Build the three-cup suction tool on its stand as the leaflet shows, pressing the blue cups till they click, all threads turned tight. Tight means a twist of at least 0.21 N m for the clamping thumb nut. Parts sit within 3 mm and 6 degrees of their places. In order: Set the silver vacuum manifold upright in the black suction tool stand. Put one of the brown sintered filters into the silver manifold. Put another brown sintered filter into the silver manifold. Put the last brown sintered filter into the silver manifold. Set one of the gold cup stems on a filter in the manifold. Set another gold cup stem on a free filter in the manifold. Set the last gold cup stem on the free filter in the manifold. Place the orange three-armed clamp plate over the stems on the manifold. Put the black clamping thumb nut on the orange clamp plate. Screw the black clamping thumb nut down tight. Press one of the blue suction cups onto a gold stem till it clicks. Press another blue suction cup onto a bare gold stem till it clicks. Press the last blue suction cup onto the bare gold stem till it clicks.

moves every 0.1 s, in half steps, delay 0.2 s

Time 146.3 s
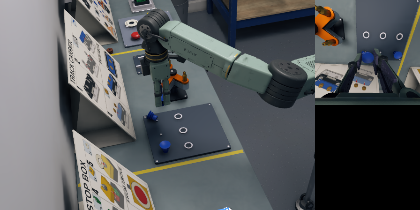C542 R482707492500600500524500403029e557669448

R513450598
R513458598
R513466600
R513472600
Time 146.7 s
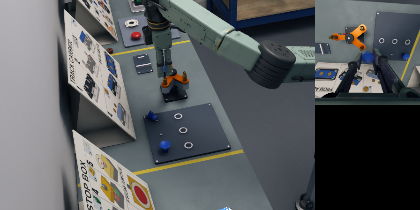C542 R485696513500600500525500403029e551662459

R512488597
R509504587
R507518559
R504524531
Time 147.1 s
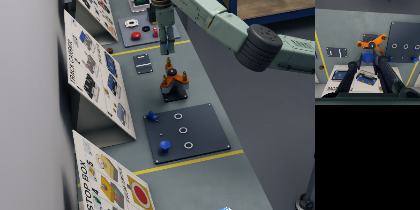C542 R487693534500600500524499403029e546660472

R501518511
R499508503
R500502500
hold
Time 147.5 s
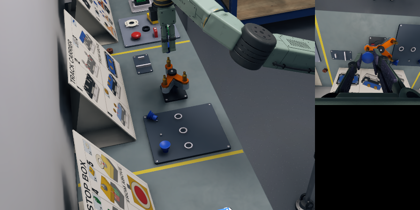C542 R488697538500600500525500403029e544661473

R500502500
R500512500
R500522500
R500524500
R500522500
